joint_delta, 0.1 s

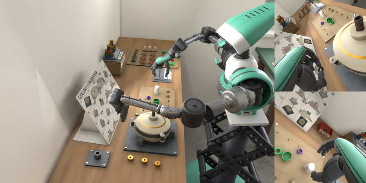R joints 98 75 -85 136 62 -76 63, 442 -209 151, 0 1 -100, 100 1 0, 51, tips 15 14 124, 23 80 125, 6 80 125, -10 40 66, -22 39 60. L joints 88 35 -75 51 115 -85 -79, 606 200 99, 0 -2 -100, 6 100 -2, 5, tips 18 -32 107, 19 -59 108, 6 -44 64, -10 -42 58, -22 -41 52. Torso joints 233. Base. Camera 455 1283 926, 7 -85 -52, -99 -10 3

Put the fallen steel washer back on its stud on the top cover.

R500500500500500500500499t500501500i500500500m500499500r500500500l500500500 L482538505592498527546495t500497498i501505498m500500500r501500501l501501501 B500500500
